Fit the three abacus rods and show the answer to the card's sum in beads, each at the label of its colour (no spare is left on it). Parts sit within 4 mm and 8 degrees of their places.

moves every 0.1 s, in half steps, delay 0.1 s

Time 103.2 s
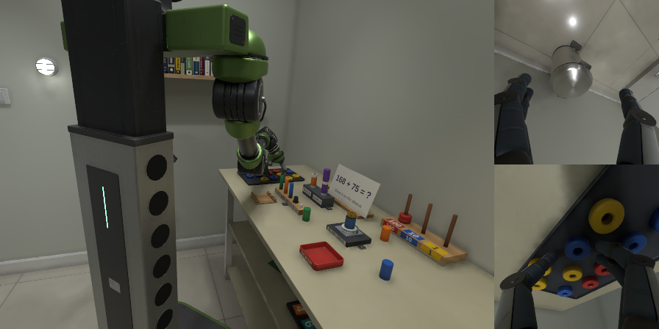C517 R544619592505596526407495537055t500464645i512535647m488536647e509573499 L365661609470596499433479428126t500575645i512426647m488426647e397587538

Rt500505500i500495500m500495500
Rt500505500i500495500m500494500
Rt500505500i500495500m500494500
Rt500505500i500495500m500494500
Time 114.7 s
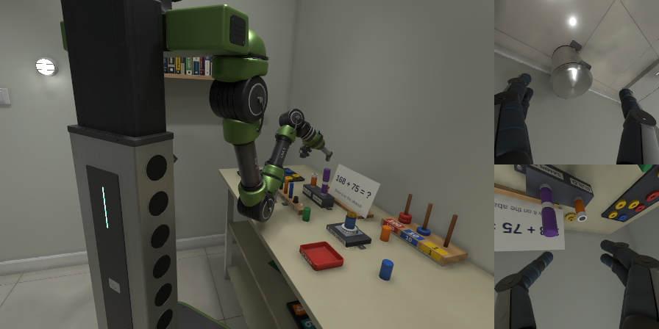C517 R578570528539566565421488560071t500455645i512543647m488544647e514598457 L365661609470596499433479428126t500575645i512426647m488426647e397587539

R401500598501472504500
R401498598501474504500
R399498598499474504500
R399498598499476506500
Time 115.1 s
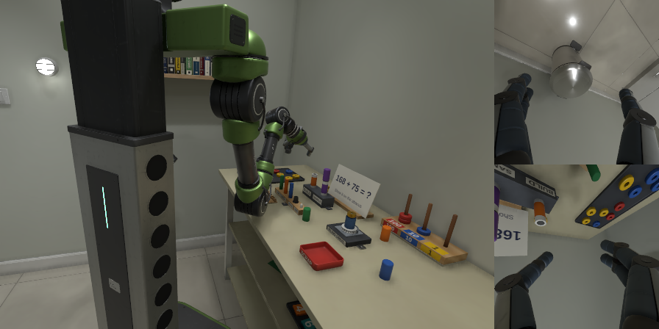C517 R561570545527566570413486547071t500455645i512543647m488544647e510597462 L365661609470596499433479428126t500575645i512426647m488426647e397587539

R399498598497476506500
R401498598497478506500
R401498598495478505500
R401502598493480505500
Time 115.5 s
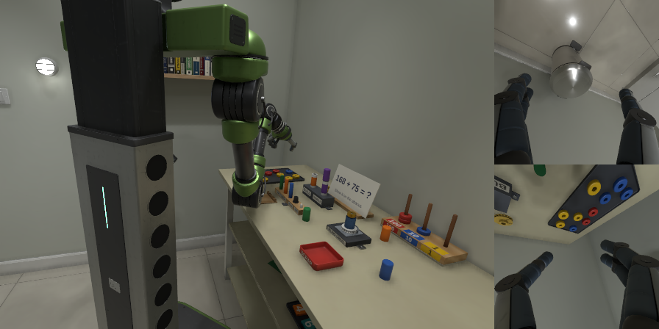C517 R544570562516568571408484536071t500455645i512543647m488544647e507594471 L365661609470596499433479428126t500575645i512426647m488426647e397587538

R401506596489480505500
R403522595483482506500
R410542589477484505500
R421570579471488506500
